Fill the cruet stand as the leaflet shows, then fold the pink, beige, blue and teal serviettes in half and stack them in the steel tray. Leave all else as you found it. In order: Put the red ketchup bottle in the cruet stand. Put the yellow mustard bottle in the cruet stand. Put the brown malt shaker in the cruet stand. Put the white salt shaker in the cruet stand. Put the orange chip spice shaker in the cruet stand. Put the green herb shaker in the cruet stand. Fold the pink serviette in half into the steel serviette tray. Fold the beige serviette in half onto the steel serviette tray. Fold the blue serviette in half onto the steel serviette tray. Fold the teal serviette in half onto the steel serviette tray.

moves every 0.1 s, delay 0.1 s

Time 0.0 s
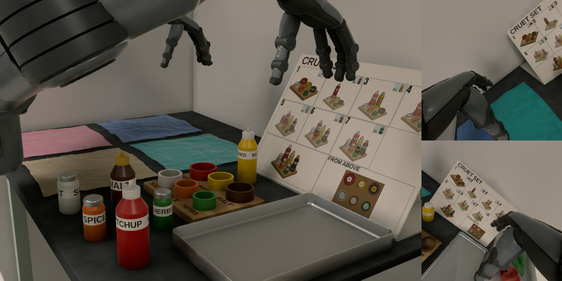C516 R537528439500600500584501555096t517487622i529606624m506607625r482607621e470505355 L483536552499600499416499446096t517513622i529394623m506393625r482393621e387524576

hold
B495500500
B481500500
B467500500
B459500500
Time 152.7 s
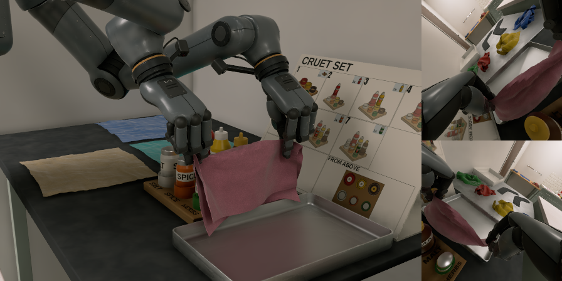C516 R493563438508599512565504424000t513545620i524552623m506545563r486543556e443485373 L535565460508599506447499585000t510457623i524452624m506455563r486457556e446541521

R504509493 L505509493
R505508491 L505509491
R506508490 L505508490
R506508490 L505507491
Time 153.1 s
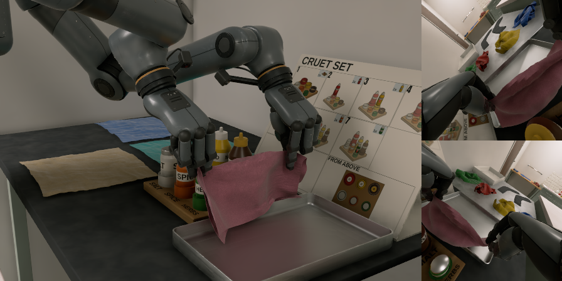C516 R495567434508599512564504424000t513545620i524552623m506545563r486543556e443486371 L538569456508599506447499585000t510457623i524452624m506455563r486457556e447540518

R506507490 L505506492
R506506490501500500500 L505505492501500500500
R507505489502500501500 L505504492
R507505488502500501500 L505504491502500501500
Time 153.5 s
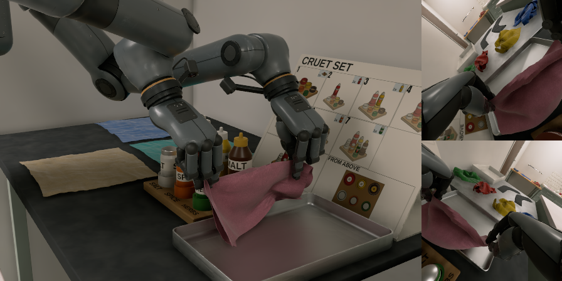C516 R498570430507599513565505424000t513545620i524552623m506545563r486543556e441487369 L540572453508599507447499585000t510457623i524452624m506455563r486457556e449540515

R507504489502500501500 L505504491502500501500
R507504489502500501500 L505504492502500501500
R507504489502500501500 L505503493502500501500
R506505489502500501500 L505503492502500501500
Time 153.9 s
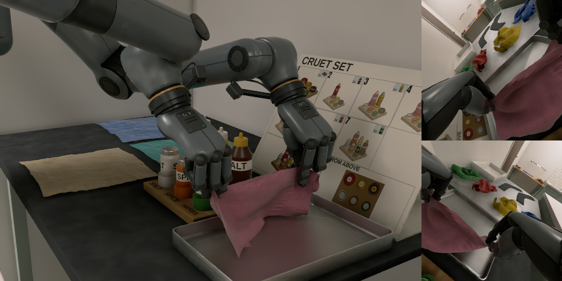C516 R501572425506599516564509424000t513545620i524552623m506545563r486543556e440488365 L542574450506599510447495584000t510457623i524452624m506455563r486457556e453538511

R506505489502500501500 L505504491502500501500
R507506488502500501500 L505506491502500501500
R507506489502500502500 L506506491502500501500
R506507490503500502500 L506506490503500502500
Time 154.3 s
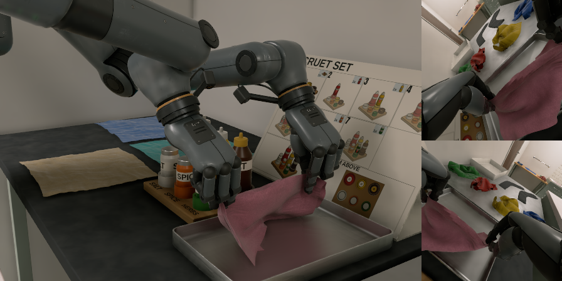C516 R503574421504598519564512424000t513545620i524552623m506545563r486543556e438489363 L544576446504599513447492584000t510457623i524452624m506455563r486457556e456535507

R506507490503500501500 L507506489503500502500
R506506490503500501500 L506506490503500501500
R506505491502500501500 L505505492502500501500
R504504493502500501500 L504505494502500501500
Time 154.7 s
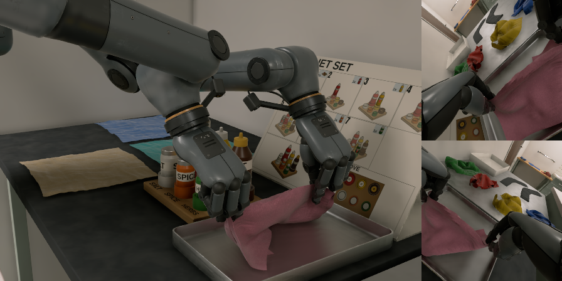C516 R506577417502597523564516425000t513545620i524552623m506545563r486543556e437491361 L547578442502599517447486584000t510457623i524452624m506455563r486457556e460532501

R503503496502500501500 L503503495
R502502497501500501500 L502502497
L501501498500500500500
hold
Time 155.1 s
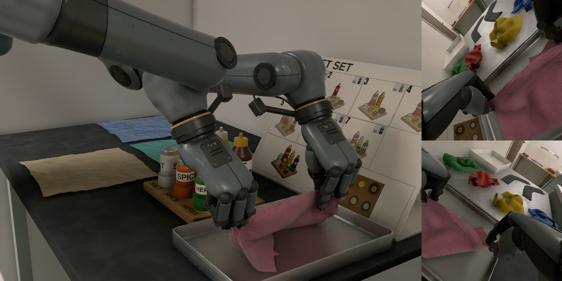C516 R507578415500597525564519425000t513545620i524552623m506545563r486543556e436492360 L548580440501598518447485584000t510457623i524452624m506455563r486457556e461530498

hold
R500498500 L500498500
R500496500 L500496500
R500493500499500500500 L500493499
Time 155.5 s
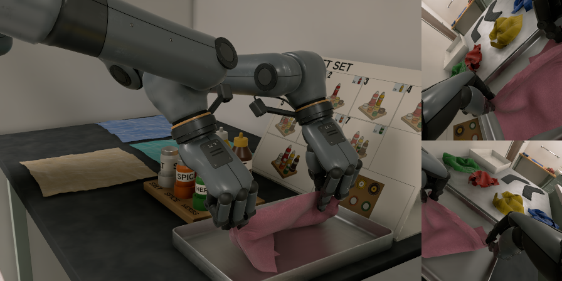C516 R507578415500597524564519425000t513545620i524552623m506545563r486543556e436492360 L548579440501598518447485584000t510457623i524452624m506455563r486457556e461530498

R500491500499500499500 L501491499499500500500
R500488500499500499500 L501489499498500499500
R500487499499500499500 L501488498
R500485499498500499500 L501486498499500499500
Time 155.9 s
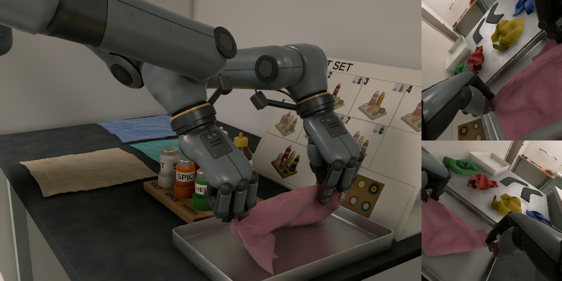C516 R507573415501597523564517425000t513545620i524552623m506545563r486543556e436489359 L549575439502599517447487584000t510457623i524452624m506455563r486457556e461530499

R501483499498500499500 L501484498498500499500
R501483499498500499500 L501484498498500499500
R501484498498500499500 L502485498498500499500
R502484497498500499500 L503485495498500498500
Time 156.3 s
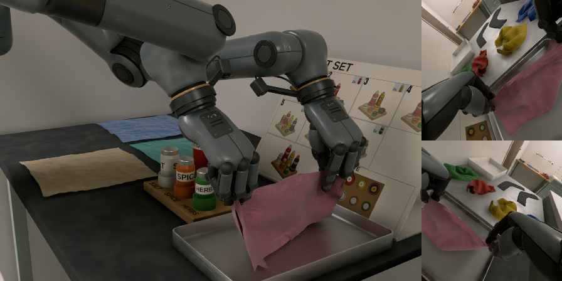C516 R508566414503598520564513425000t513545620i524552623m506545563r486543556e436485359 L549568438503599514447490584000t510457623i524452624m506455563r486457556e462529500

R503486495497500499500 L504486494497500498500
R504487493496500498500 L505487492496500498500
R505489491496500497500 L506489490496500497500
R506490490495500497500 L506491489496500497500
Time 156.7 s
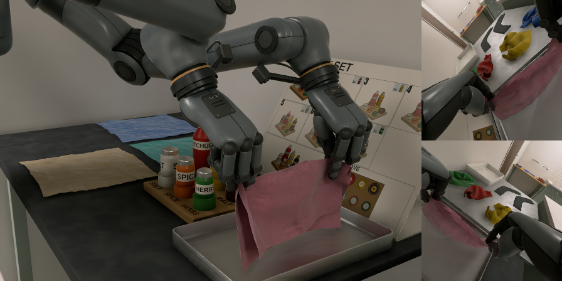C516 R510561411506599516565508424000t513545620i524552623m506545563r486543556e436481358 L551563435506599509447495585000t510457623i524452624m506455563r486457556e463528499

R507490489495500497500 L507491489495500497500
R507491489495500497500 L508491489495500497500
R507493488495500497500 L507492489495500496500
R508494488495500497500 L507494488495500496500
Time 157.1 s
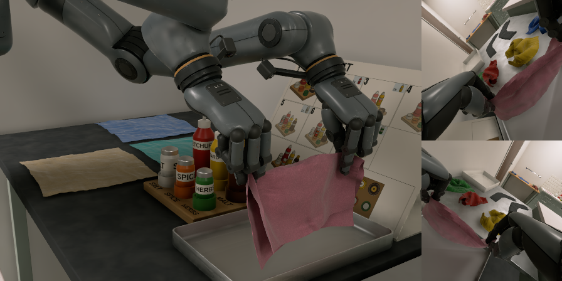C516 R513557406510599508565500424000t513545620i524552623m506545563r486543556e436478358 L555559430511599503447504585000t510457623i524452624m506455563r486457556e464527496

R508496488496500497500 L508497488496500497500
R508498487496500497500 L508499487496500498500
R508500486496500497500 L508500486496500497500
R508501486496501497500 L508501486496500497500
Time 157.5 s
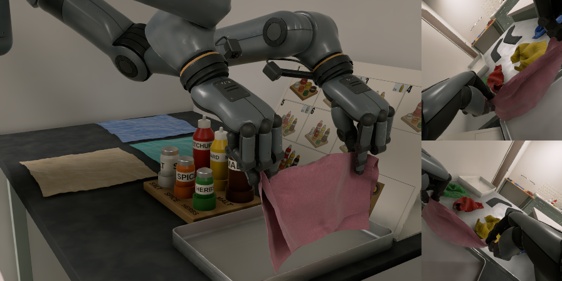C516 R517556401515599502565492424000t513545620i524552623m506545563r486543556e436477358 L558558424515599496447511584000t510457623i524452624m506455563r486457556e465525493

R508501486496501497500 L509501486496500497500
R509501487496500498500 L509500487496500497500
R509501487496500498500 L508501487496500497500
R507503487495500497500 L507502488496500497500
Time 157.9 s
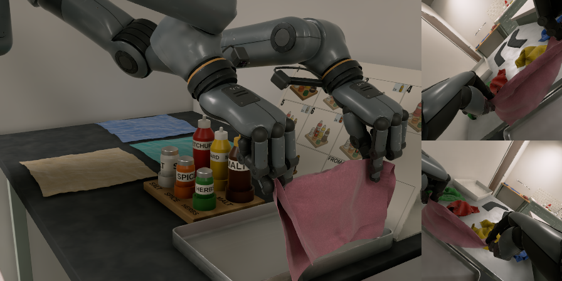C516 R521556394519598495564484425000t513545620i524552623m506545563r486543556e436477358 L563558417519598490448519583000t510457623i524452624m506455563r486457556e466522488

R506505489496500497500 L506505490496500497500
R505507493498500498500 L505508492497500498500
R503510495499500499500 L503511495
R501513498 L501513498
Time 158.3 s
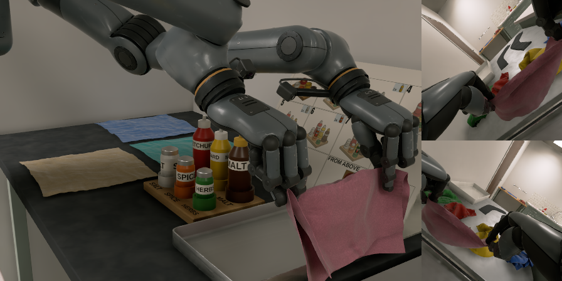C516 R523559390521597492563480425000t513545620i524552623m506545563r486543556e437479359 L565561414522597486448524582000t510457623i524452624m506455563r486457556e466520485

R499514501 L499513501
R497512505 L497512505
R495510508501500501500 L495510508501500501500
R493507510502500502500 L493507511502500502500
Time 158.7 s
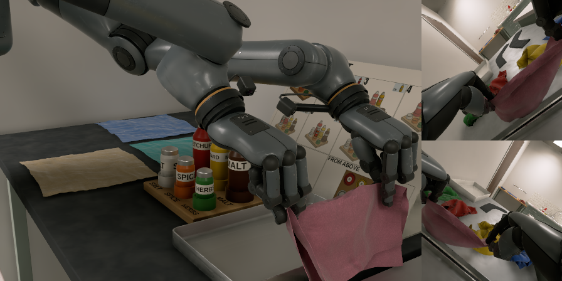C516 R522565391521597492564480425000t513545620i524552623m506545563r486543556e437482360 L564567415521597486448523582000t510457623i524452624m506455563r486457556e465522486

R492504512503500502500 L492504512502500502500
R491503514503500501500 L491504513502500501500
R491504514502500501500 L491504514503500501500
R491505514502500502500 L491504514503500502500
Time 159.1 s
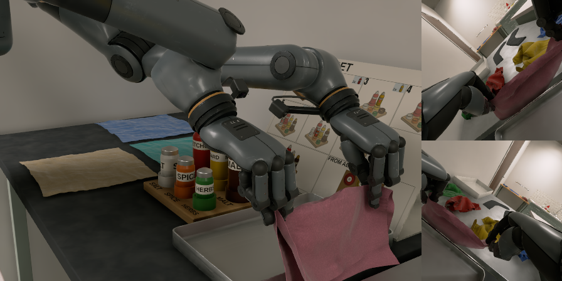C516 R519567396519598495564484425000t513545620i524552623m506545563r486543556e438483361 L561569420520597489448520583000t510457623i524452624m506455563r486457556e463527491

R492505513503500502500 L492505513503500502500
R493506511503500502500 L493506512503500502500
R493507510503500502500 L493506510503500502500
R494506509503500502500 L494506508502500502500
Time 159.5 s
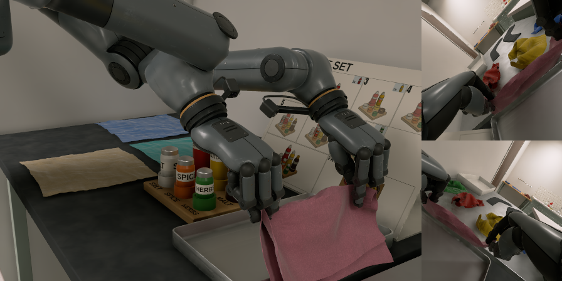C516 R516569402516599499564489424000t513545620i524552623m506545563r486543556e438484362 L557571426517598494447515584000t510457623i524452624m506455563r486457556e461530495

R495505507 L495505507502500502500
R497503505501500501500 L497503506
R497503504501500501500 L498502504501500501500
R498502503 L498502503
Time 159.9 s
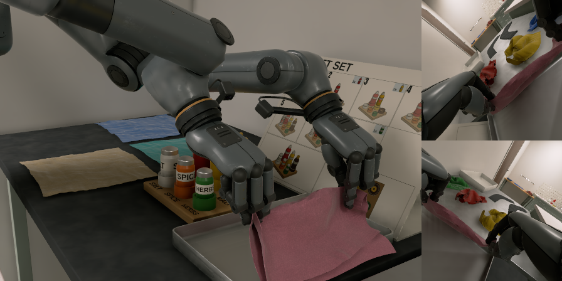C516 R514571405514599502564492424000t513545620i524552623m506545563r486543556e438486362 L555573429515599496447511584000t510457623i524452624m506455563r486457556e460531496

R499501502501500500500
L499500501501500500500
hold
hold
